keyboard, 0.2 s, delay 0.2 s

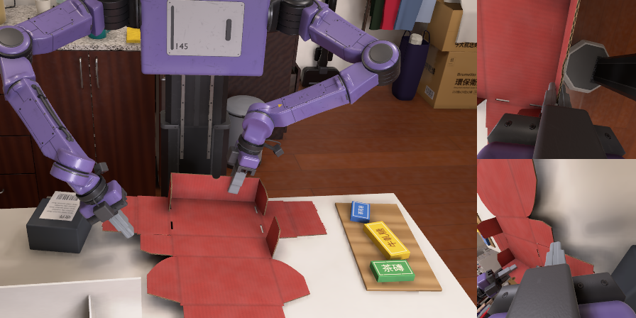R -201 806 1009, 52 85 10, -83 52 -18, 0. L 44 820 1237, -26 96 -5, -16 1 99, 7. Base. Camera 873, 4 51 86, 100 -7 0

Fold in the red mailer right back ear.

R> d10 w1 l1 L> x7
